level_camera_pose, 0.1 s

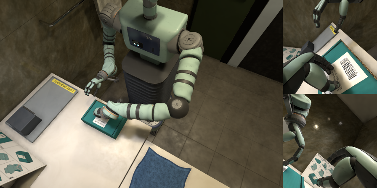R -302 800 455, -39 48 -79, -32 -87 -37, 48, tips 13 9 105, 18 70 106, 4 70 106. L -236 855 341, -1 100 -1, 95 0 -30, 27, tips 10 -19 105, 18 -61 105, 4 -57 105. Base. Camera 1757, -2 87 49, 100 2 0
R424700364461548421468413463048t500500500i500500500m500500500 L441714335499600499595500470027t500500500i500500500m500500500 B500500500

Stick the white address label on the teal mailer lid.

R415697367453546425466412467080t500482499i500517499m500518500 L444716341500600500595500470029t505501500m500498501
